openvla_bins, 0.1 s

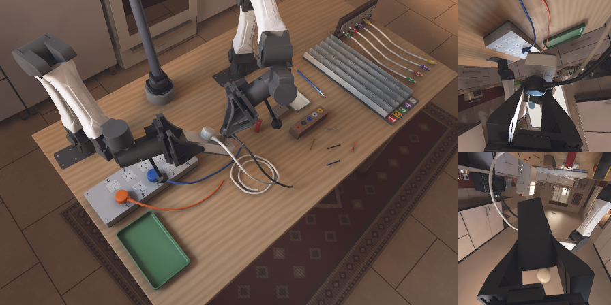R -85 -22 928, 92 -35 19, -37 -57 73, 55. L -3 -61 946, -82 55 16, 20 54 -81, 36. Camera 1761, 6 -54 -84

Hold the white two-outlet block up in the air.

128 128 128 128 128 128 151 128 128 128 129 128 127 90
